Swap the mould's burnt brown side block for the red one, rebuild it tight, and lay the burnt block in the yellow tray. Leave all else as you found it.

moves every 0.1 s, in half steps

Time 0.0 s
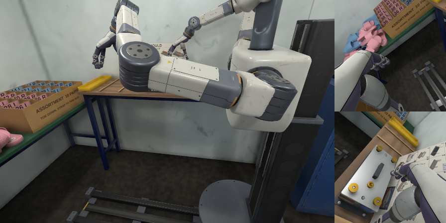C527 R516556542500600500402500519096t515488623i521606624m504606625r487607622l472604602e613483511 L442543438500600500598500481096t515512623i521394624m504394625r487393622l472396602e485529359

hold
R500498500 L500498500
R500492500e500492500 L500492500e500492500
R500482500e500482500 L500482500e500482500
R500472500e500470500 L500472500e500472500
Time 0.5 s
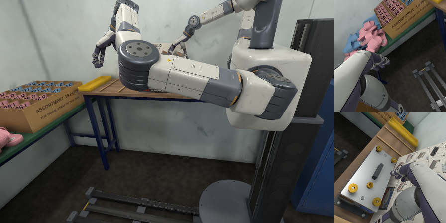C527 R516554542500600500402500519096t515488623i521606624m504606625r487607622l472604602e613482511 L442541438500600500598500481096t515512623i521394624m504394625r487393622l472396602e485528359

R500464500e500464500 L500464500e500464500
R500456500e500458500 L500456500e500458500
R500450500e501454498 L500448500e501452503
R500446500e501454496 L500444500e501450503
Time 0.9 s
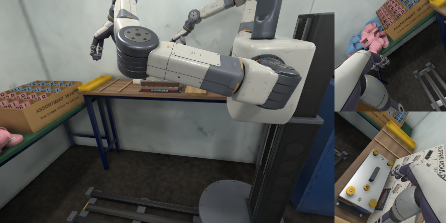C527 R516546542500600500402500519096t515488623i521606624m504606625r487607622l472604602e613474510 L442532438500600500598500481096t515512623i521394624m504394625r487393622l472396602e485519360

R500450500e501456498 L500450500e502452501
R500454500e500456500 L500456500e500456500
R500458500e500456500 L500460500e498458499
R500456500e500456500 L500458500e500456500
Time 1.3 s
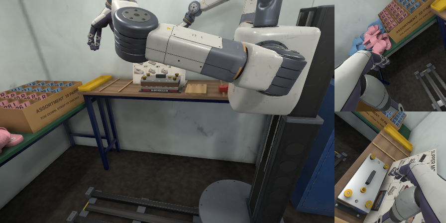C527 R516536542500600500402500519096t515488623i521606624m504606625r487607622l472604602e613465510 L442523438500600500598500481096t515512623i521394624m504394625r487393622l472396602e485510360

R500458500e500456500 L500458500e500456500
R500456500e500456500 L500456500e500456500
R500458500e499456502 L500456500e500456500
R500456500e500456500 L500454500e500456500
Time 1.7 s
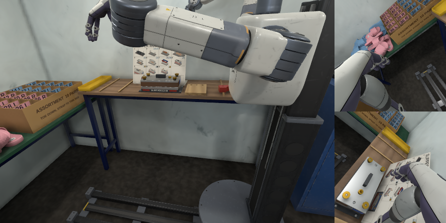C527 R516527542500600500402500519096t515488623i521606624m504606625r487607622l472604602e613456510 L442514438500600500598500481096t515512623i521394624m504394625r487393622l472396602e485501360

R500456500e500456500 L500456500e500456500
R500456500e500456500 L500458500e500456500
R500458500e499456502 L500458500e500458500
R500456500e500454500 L500454500e500456500
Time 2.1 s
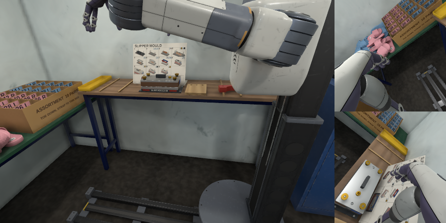C527 R516519542500600500402500519096t515488623i521606624m504606625r487607622l472604602e613448510 L442505438500600500598500481096t515512623i521394624m504394625r487393622l472396602e485493360

R500456500e500454500 L500456500e500454500
R500454500e500454500 L500454500e500454500
R500452500e500454500 L500452500e500454500
R500452500e500454500 L500452500e500454500
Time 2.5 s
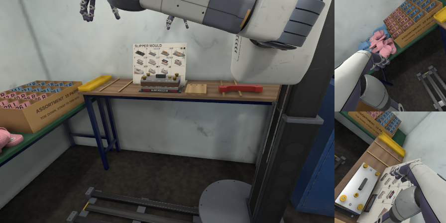C527 R516509542500600500402500519096t515488623i521606624m504606625r487607622l472604602e613438510 L442496438500600500598500481096t515512623i521394624m504394625r487393622l472396602e485483360

R500454500e500454500 L500454500e500454500
R500454500e500454500 L500456500e500454500
R500456500e500456500 L500456500e500456500
R500458500e500456500 L500458500e500456500
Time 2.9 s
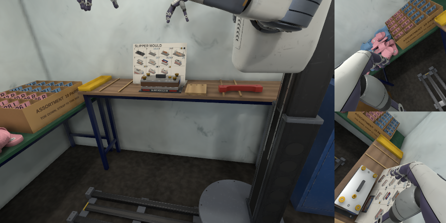C527 R516500542500600500402500519096t515488623i521606624m504606625r487607622l472604602e613429510 L442487438500600500598500481096t515512623i521394624m504394625r487393622l472396602e485474360

R500458500e500456500 L500458500e500456500
R500456500e500456500 L500456500e500456500
R500458500e500456500 L500456500e500456500
R500456500e500456500 L500456500e500456500
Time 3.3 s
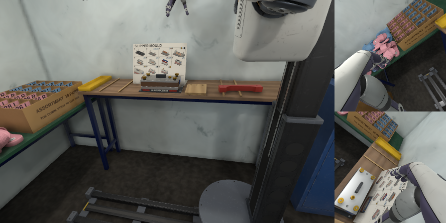C527 R516492542500600500402500519096t515488623i521606624m504606625r487607622l472604602e613421510 L442478438500600500598500481096t515512623i521394624m504394625r487393622l472396602e485466360

R500460500e499456502 L500460500e500458500
R500466500e499458504 L500466500e499462497
R500474500e499464504 L500474500e497470497
R500484500e499478502 L500484500e499480497
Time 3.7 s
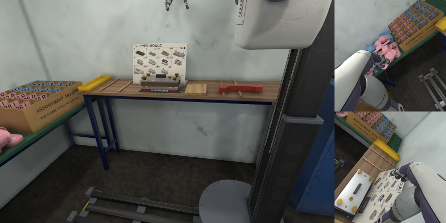C527 R516485542500600500402500519096t515488623i521606624m504606625r487607622l472604602e613412511 L442471438500600500598500481096t515512623i521394624m504394625r487393622l472396602e485458359

hold
hold
R496500501499500502500t500501500i500499500m500499500r500499500l500499500 L498502499t500499500i500501500m500501500r500501500l500501500
R481512499496496511500t500512501i500488501m500488500r500488500l500491505 L495528492t500489501i500512501m500512500r500512500l500509505
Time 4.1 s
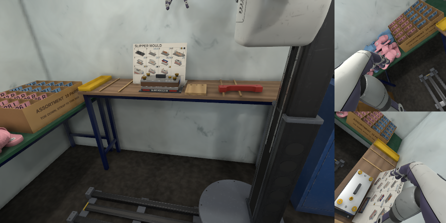C527 R516484542500600500402500519096t515488623i521605624m504606625r487606622l472604602e613411511 L442471438500600500598500481096t515512623i521395624m504394625r487393622l472396602e485457359

R467526498494492523500t500512501i500486501l500492504 L490556481500498500500t500488501i500514501r500512500l500508504
R456536497491490531500t500514501i500487500m500488500r500489500 L487574476499498497500t500486501i500513500m500512500r500512500
R452538497490492535500t500513500i500488500m500488500r500488500l501489503 L489574479499498497500t500487500i500512500m500512500r500512500l501511503
R448540498489496536500t500513500i500488500m500488500r500488500l500487502 L491574478t500488500i500512500m500512500r500512500l500513502
